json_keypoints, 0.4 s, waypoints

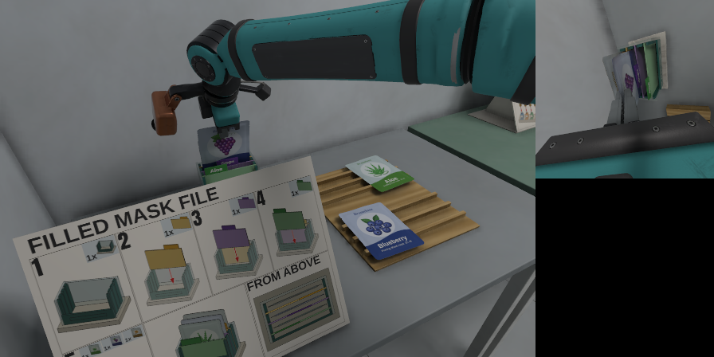R 656 498 214, 49 8 -87, -85 -18 -50, 2. Camera -15 463 527, 82 -8 -56, -13 -99 -5
{"arm": {"points": [597.3, 489.3, 317.6, 665.8, 500.5, 219.1, 647.1, 496.5, 208.1]}}

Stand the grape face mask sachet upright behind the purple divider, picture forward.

{"arm": {"points": [652.5, 497.5, 306.1, 689.0, 503.8, 191.2, 664.8, 498.1, 186.0]}}
